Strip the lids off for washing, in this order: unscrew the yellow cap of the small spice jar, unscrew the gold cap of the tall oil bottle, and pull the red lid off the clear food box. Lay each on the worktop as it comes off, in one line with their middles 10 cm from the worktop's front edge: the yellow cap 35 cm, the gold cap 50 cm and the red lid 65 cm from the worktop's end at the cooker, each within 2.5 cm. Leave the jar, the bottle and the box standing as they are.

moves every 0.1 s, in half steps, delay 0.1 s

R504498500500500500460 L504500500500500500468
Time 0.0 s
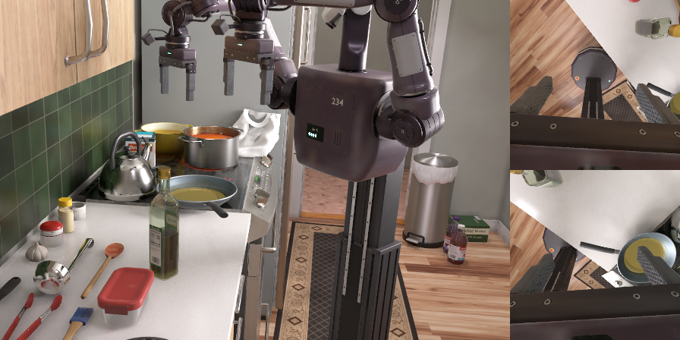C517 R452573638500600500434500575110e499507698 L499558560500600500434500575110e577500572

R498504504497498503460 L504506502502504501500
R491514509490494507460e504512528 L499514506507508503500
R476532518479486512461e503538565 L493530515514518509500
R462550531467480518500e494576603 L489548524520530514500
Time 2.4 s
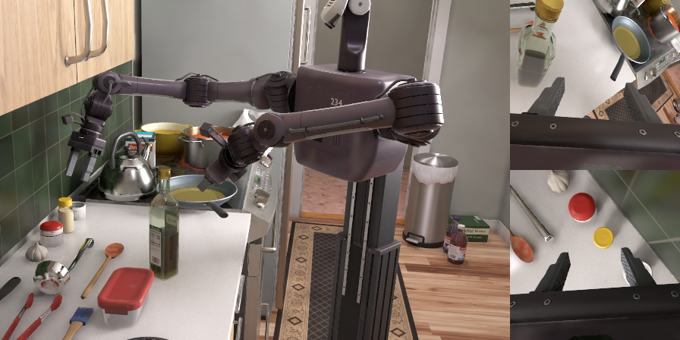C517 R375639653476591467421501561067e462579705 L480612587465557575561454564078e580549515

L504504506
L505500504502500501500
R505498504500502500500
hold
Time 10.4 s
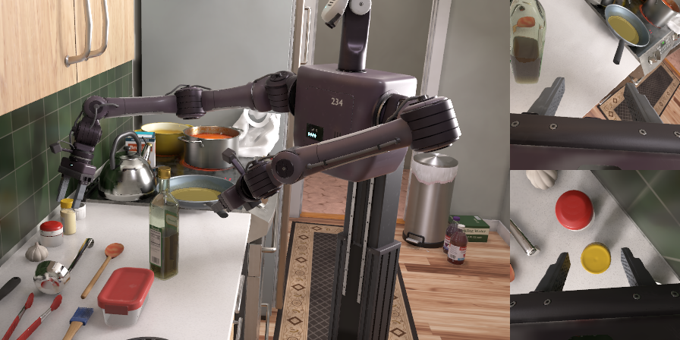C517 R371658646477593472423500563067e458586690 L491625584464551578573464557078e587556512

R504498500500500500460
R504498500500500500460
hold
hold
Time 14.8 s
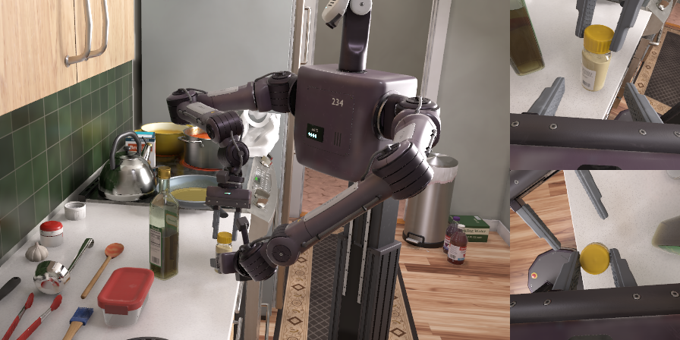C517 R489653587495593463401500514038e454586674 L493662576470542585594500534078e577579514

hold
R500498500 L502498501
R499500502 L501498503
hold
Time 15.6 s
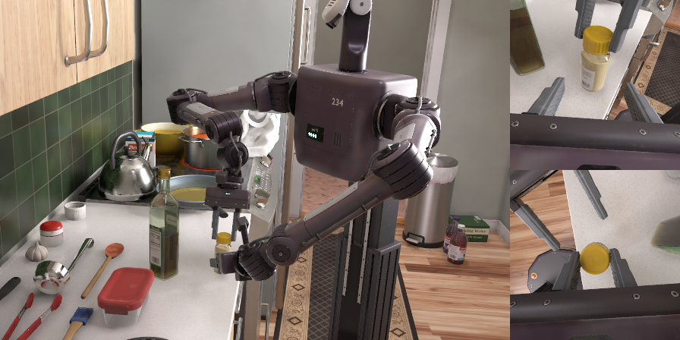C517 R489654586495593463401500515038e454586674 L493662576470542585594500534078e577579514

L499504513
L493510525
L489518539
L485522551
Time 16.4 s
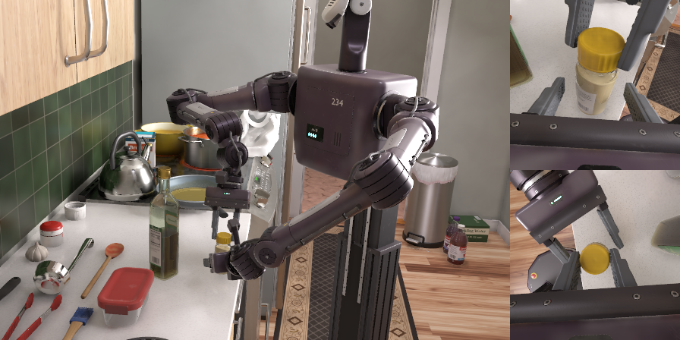C517 R489654587495593463401500515038e454586674 L488669590470542585594500534078e569586518

hold
L504498502
L504498502
hold
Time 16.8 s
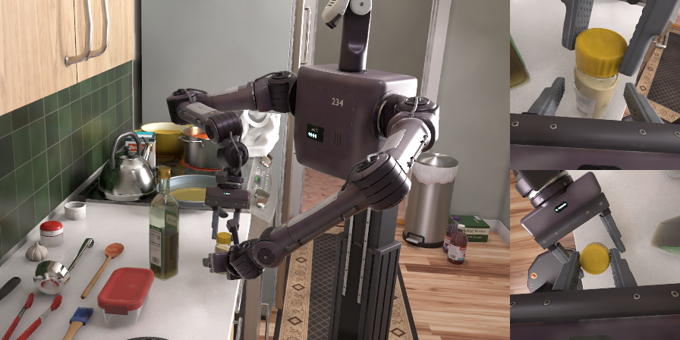C517 R489653586495593463401500514038e454586674 L488670591470542585594500534078e568587519

L502498501500500500460
L502498501500500500460
L502498501500500500460
L502498501499500502460
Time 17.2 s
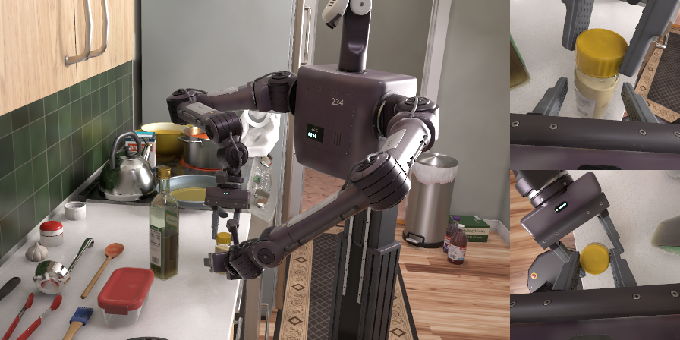C517 R489654587495593463401500515038e454586674 L488670591470543585594500534064e568587519

L502498501499500502460
L504500502500500500460
L504500500500500500490
L504498500500500500490
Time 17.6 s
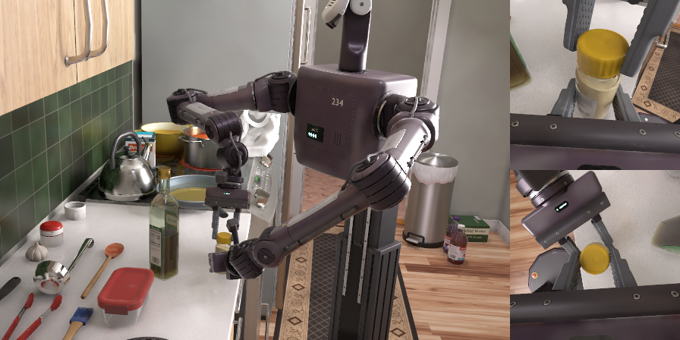C517 R489654587495593464401501515038e454586674 L487670591469543585594501534042e568587519

L504498502500500500490
hold
hold
hold
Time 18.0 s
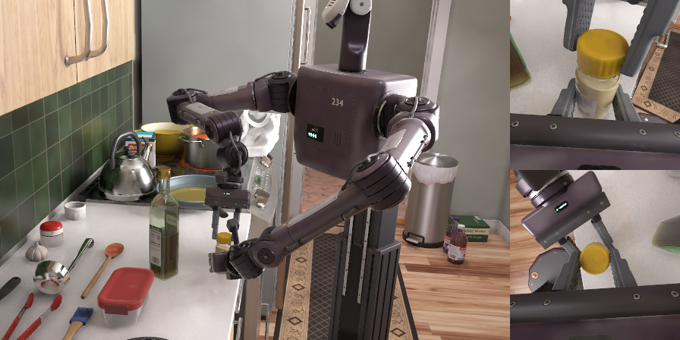C517 R489653587495593464401501514038e454586674 L487670591469543585594501534042e569587519

hold
R502498501499500502529
hold
hold
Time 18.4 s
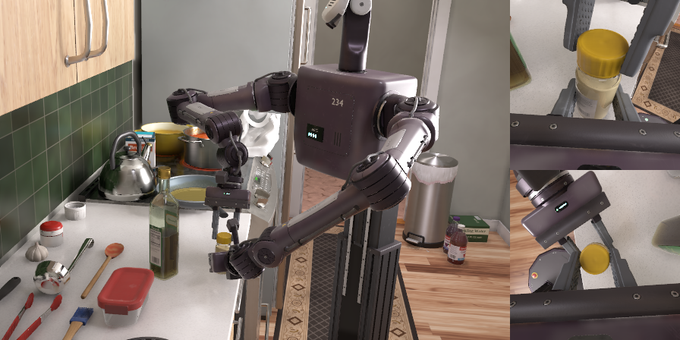C517 R489654587495593464401501514038e455586674 L487670591469543585594501534042e569587519

hold
L503498499500500500500
hold
hold
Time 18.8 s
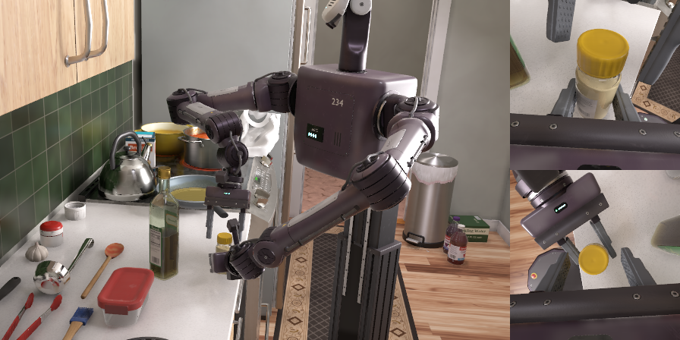C517 R489653587495593463401500515067e455586674 L488670591469543585594500534042e569587519

hold
hold
hold
R502496501
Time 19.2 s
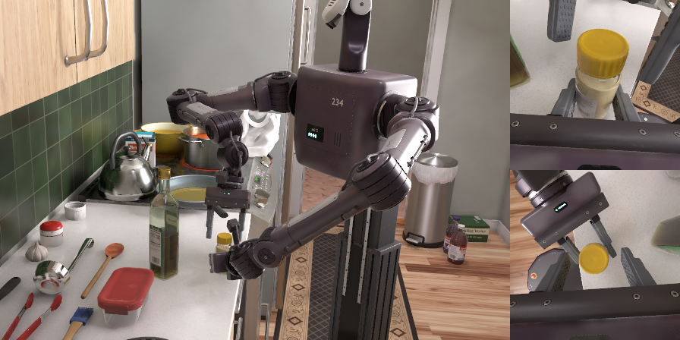C517 R489653587495593463401500514067e455586674 L488670591469543585594500534042e569587519

R503488503e498488499
R503474508e496472500
R503458512e495458502
R504448515503502499500e495448496
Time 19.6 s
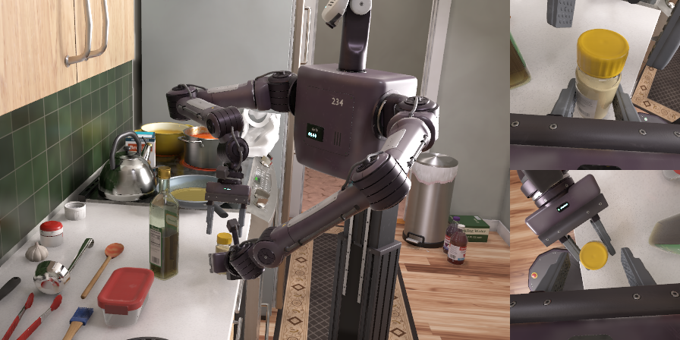C517 R489650588495593463401500514067e454583674 L488670591469543585594500534042e569587519

R505446513505504498500e493442492
R506460507512514492500e495440469 L502498501
R504480500524530487500e499436440
R502496492534540485500e507428413
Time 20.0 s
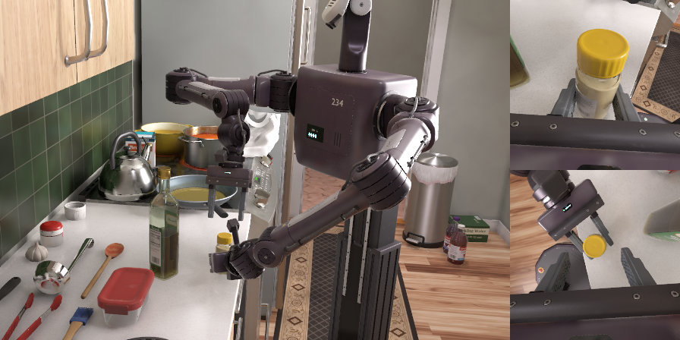C517 R490640590496595470403503523067e453570672 L488670592469543585594500534042e569587519

R501506487539546487500e515432401
R502508490533542491500e522442413
R502504496522530495500e519458445
R502500501512516497500
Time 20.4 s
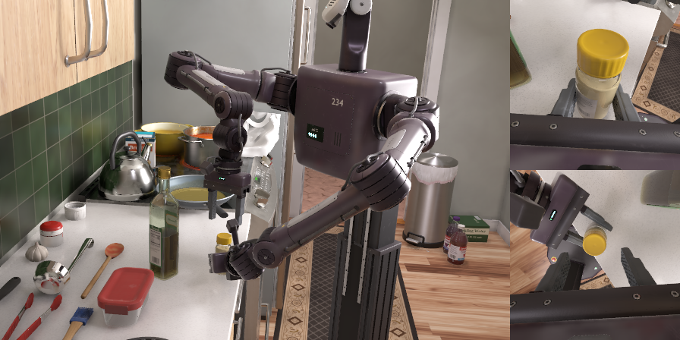C517 R489641587499600496415501553067e456556654 L487670591469543585594500534042e568587519

hold
hold
R501500503
hold
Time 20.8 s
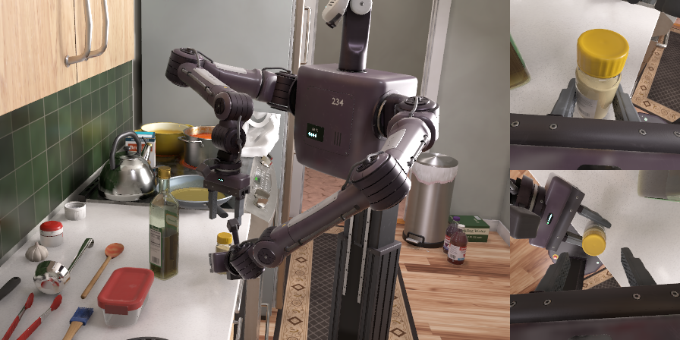C517 R489641588500600500417500556067e457553650 L488670591469543585594500534042e568587519

hold
R504508502500502500500e505490494
R504520502500504500500e504492491
R504536500500506500500e506500483
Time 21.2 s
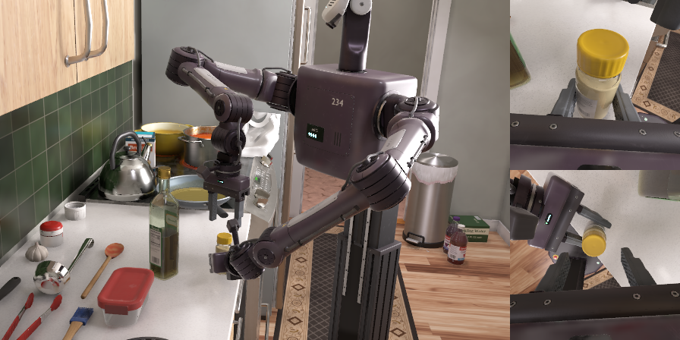C517 R489643588500600500418500557067e457552650 L488670591469543585594500534042e569587519

R506548501500508500500
R506540501500508500500
R506524501
R504512502499502502500
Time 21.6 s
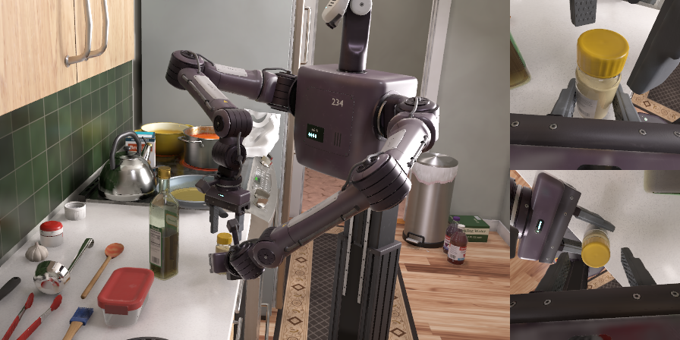C517 R490652587500600501421500561067e458554647 L488670591469543585594500534042e569587519

hold
R501498503
hold
hold
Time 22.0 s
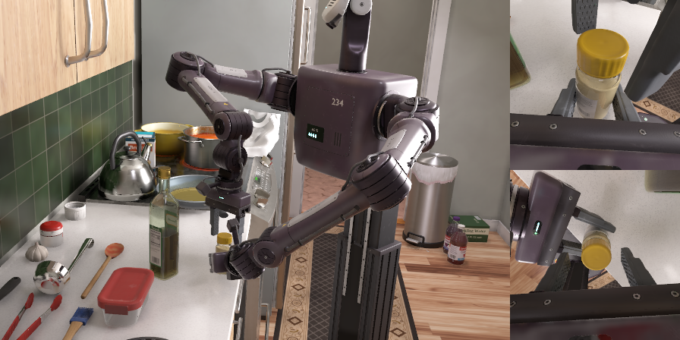C517 R490653588499600500421499562067e458555646 L488670591469543585594500534042e569587519

hold
R502498501500500500460
R502498501500500500460
R502498501500500500460
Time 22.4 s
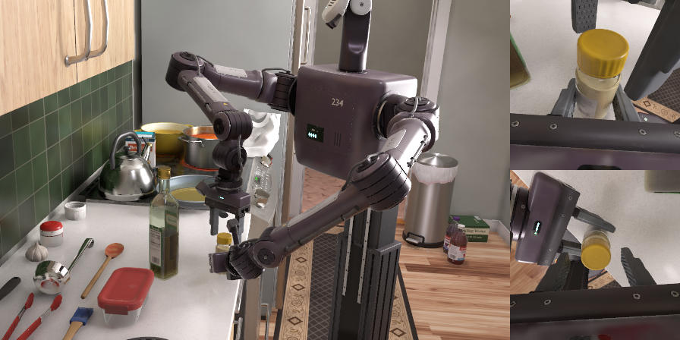C517 R490653587500600500421499562067e458555646 L488670591469543585594500534042e569587519

hold
R503500503500500500460
R504500502498500499460
hold
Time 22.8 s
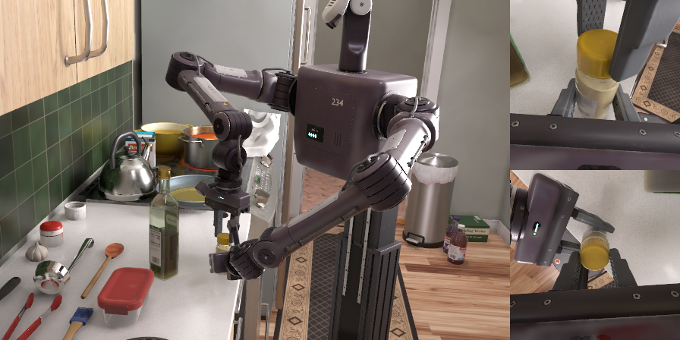C517 R490653588500600500422499562038e458555646 L488670591469543585594500534042e569587519

hold
hold
hold
hold
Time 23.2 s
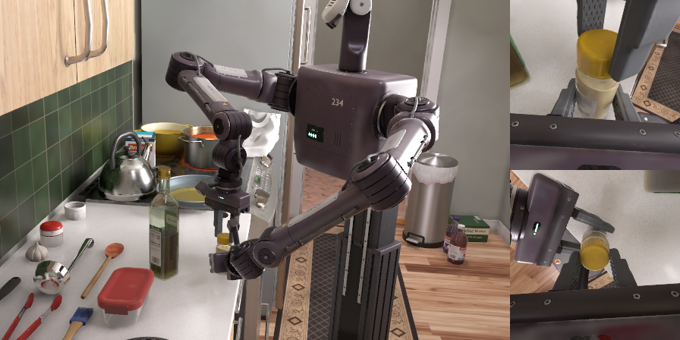C517 R490653588499600500422500562038e458556647 L488670591469543585594500534042e569587519

hold
R504498502500490500500
R504498502500480500500
R504498500501474498500
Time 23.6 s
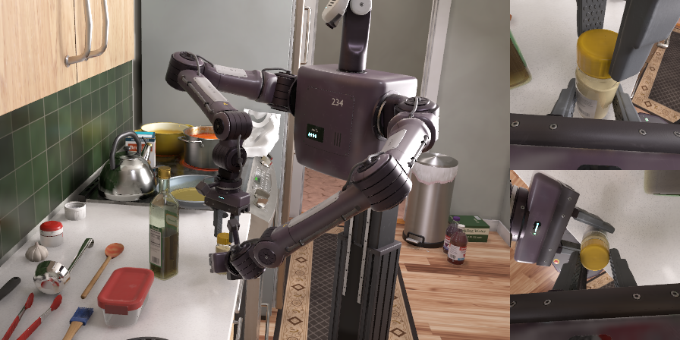C517 R490653588499600500420499560038e458555647 L487670591468543584594501535042e569587519

R506498501501472498500
R505500503498470499500
R505500503498470499500
R505498503499470497500e503490497
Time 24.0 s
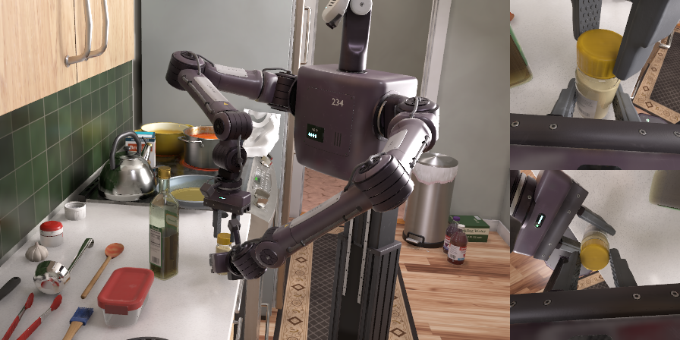C517 R490653587499600500411499545038e458555646 L488670591467543584593501536042e570587519

R504498502501470498500
R506498501500464500500
R506500501498456499500
R506498501499442497500
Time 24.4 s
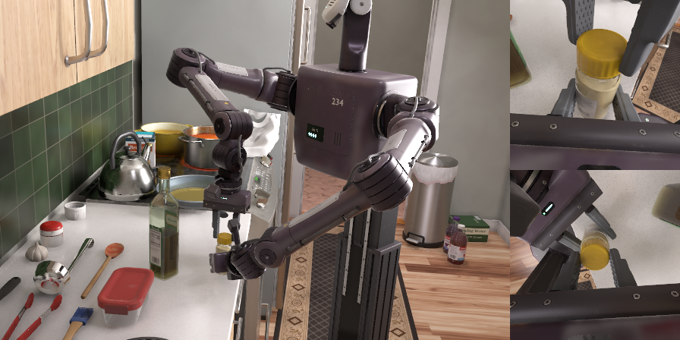C517 R490653588499600501403499524038e458553646 L488670591468543585594501535042e569587519

R504498502499428497500
R504498500498412499500e506482496
R506498501500400500500
R506498501501394498500e510476492
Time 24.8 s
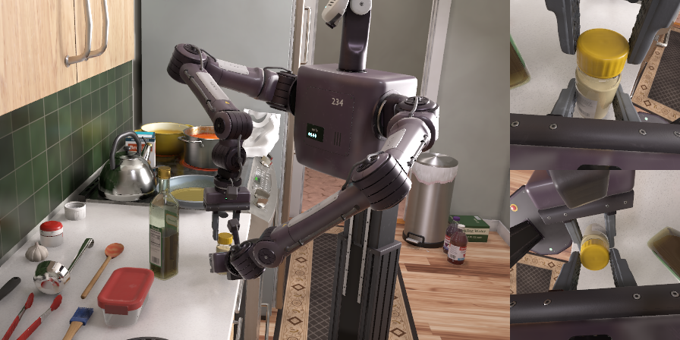C517 R490653588499600501406499466038e459550645 L488670591469543585594501534042e569587519

R506498501499394497500
R506498501499392497500
R508498502499392497500e512476492
R508498502498394499500e515472491
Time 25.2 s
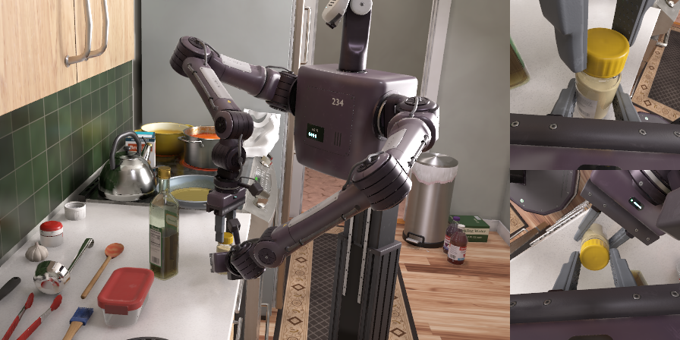C517 R490653587499600501459501409038e461545644 L488670591469543585594501534042e569587519

R508498502498394499500
R508498502501392498500
R508498502501392498500
R507498503499392497500
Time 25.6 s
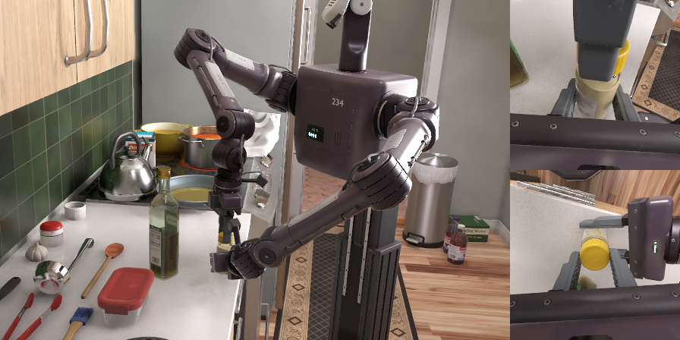C517 R490652587499600501537501407038e465540642 L488670592469543585594501534042e569587519

R507498503499394497500e502496501
R507498503501394498500e495508502
R507498503501394498500e498506499
R505500503501392498500e503496497
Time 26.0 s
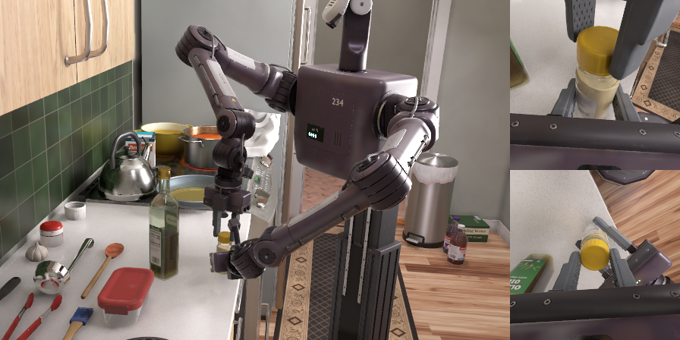C517 R490652587499600500592501462038e466538642 L488670592469543585594501533042e569587519

R505498504501392498500e500502500
R506498505503394499500
R506500505503394499500e499504497
R505498504503394499500e498504499
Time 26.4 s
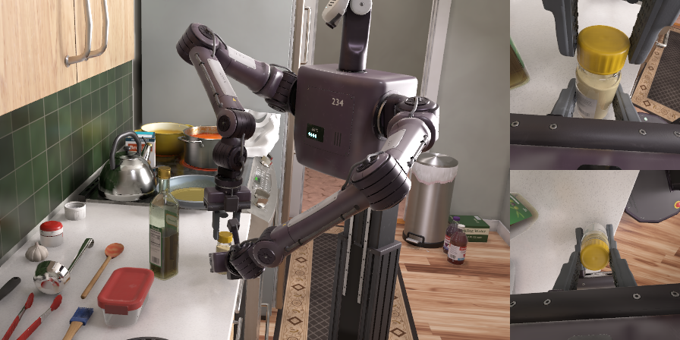C517 R490652587499600499592502540038e466537642 L488670592469543585594500534042e568587519

R505498504503394497500e498504499
R503498503503394497500e499502497
R503500503503394499500e496506498
R503500503502394501500e498504499
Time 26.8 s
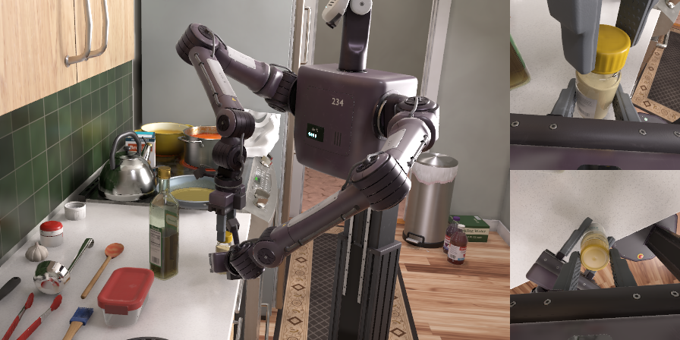C517 R490652587500600500534500594038e466537642 L488670591469543585594501534042e568587519

R503498503502398501500
R504498502500414500500
R504498502500434500500
R504494502500462500500
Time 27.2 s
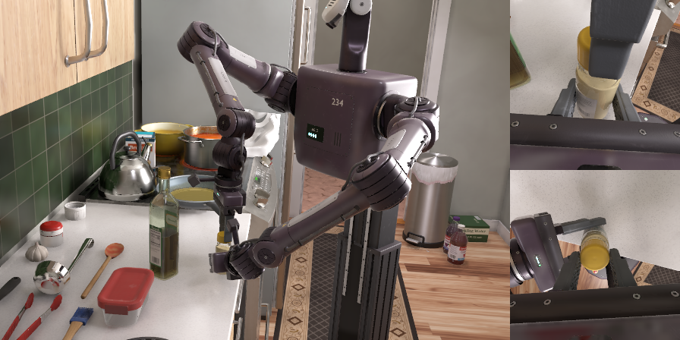C517 R490652587500600500465500594038e467535641 L488670591469543585594500534042e569587519

R502490501
R502488501501498498500
R501488503
hold
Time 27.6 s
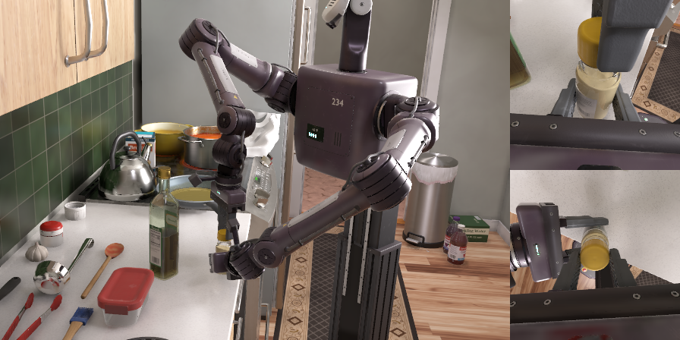C517 R490650587500600500455500589038e468534642 L488670591469543585594500534042e569587519

hold
hold
R502490501499506502500
R502476501499516502500
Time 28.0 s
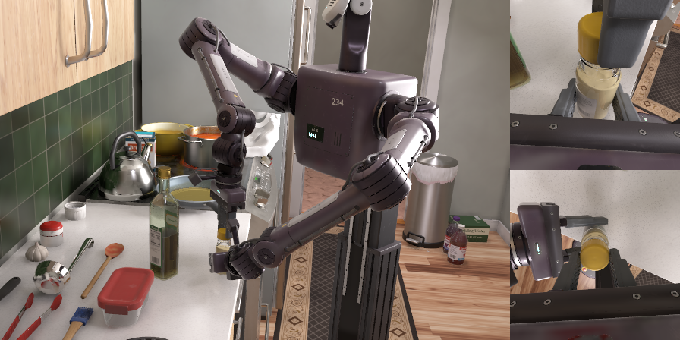C517 R490649588500600500455500590038e468533642 L488670591469543585594500534042e569587519

R503458503500530500500
R500448509500542500500
R499456526500560500500
R497474545500576500500
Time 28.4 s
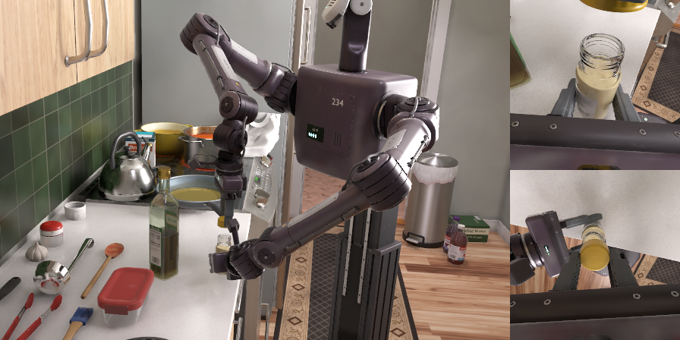C517 R490640589500600500481500598038e468530647 L488670591469543585594500534042e569587519

R494492561498588499500e480508557
R492502571498596499500
R493506578500600500500
R493510576500602500500e473544573
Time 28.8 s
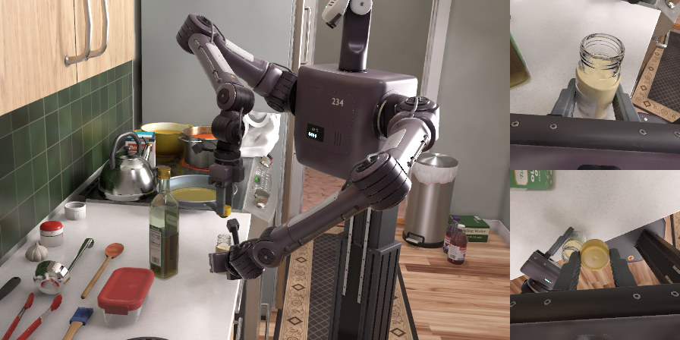C517 R488639602500600500548500588038e464532660 L488670591469543585594500534042e568587519

R492514569500602500500e474550570
R490518559500602500500e485542557
R490528537500600500500e490532531
R490538517500600500500
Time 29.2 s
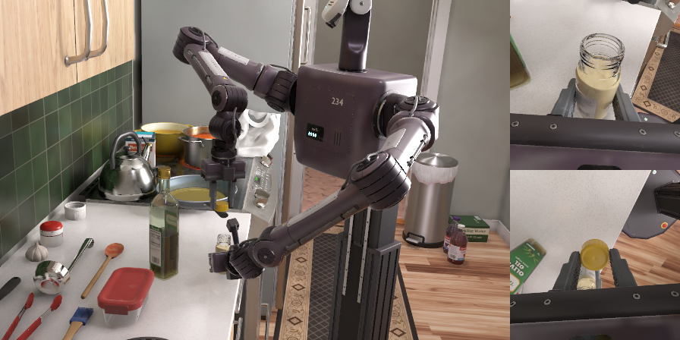C517 R486643616500600499596500529038e459541676 L487670591469543585594500534042e568587519

R487544505500602500500
R487546499500602500500
R487548499499600502500e485548493
R487548499499600502500e486550496
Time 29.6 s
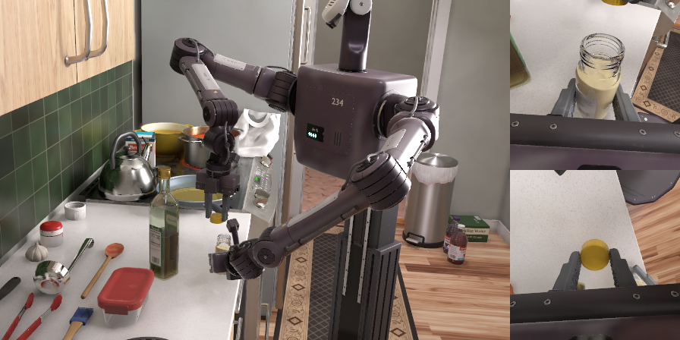C517 R483653617500600500588500453038e456549677 L487670591469543585594500534042e568587519

R487546500500602500500e490544493
R487546500500602500500e493536492
R487548499499598502500e493534497
R489546499499590502500e495534497
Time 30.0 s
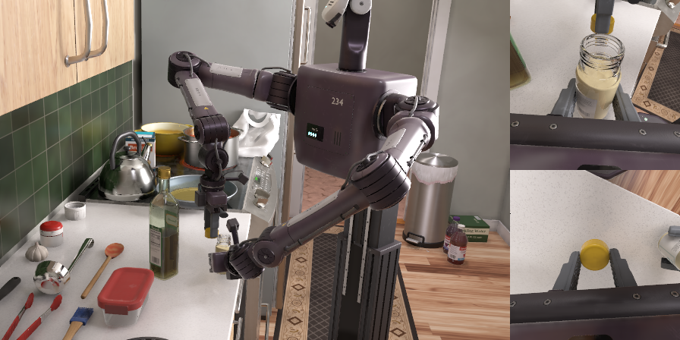C517 R479664617500600501530501405038e454558676 L487670591469543585594500534042e568587519

R491544500499568502500e495526496
R496542500499544502500
R500538500500522500500
R503534499
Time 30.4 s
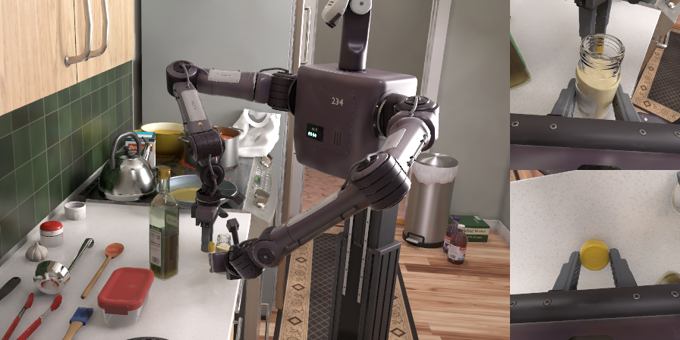C517 R477674617500600501485500401038e453565675 L487670591469543585594500534042e568587519

R504524500
R502514501
R502506501
hold
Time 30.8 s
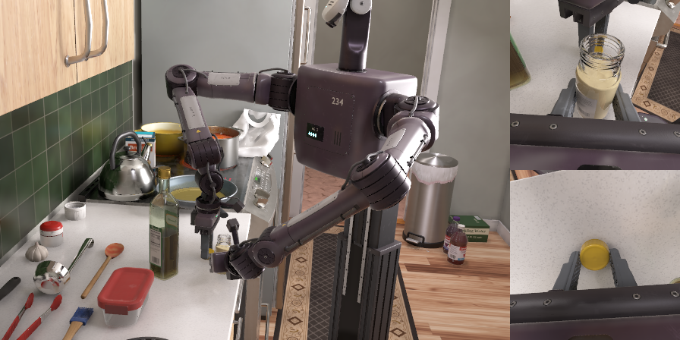C517 R477678617500600501484501401038e453568674 L488670591469543585594500534042e568587519

hold
R502506501499500502529
hold
hold
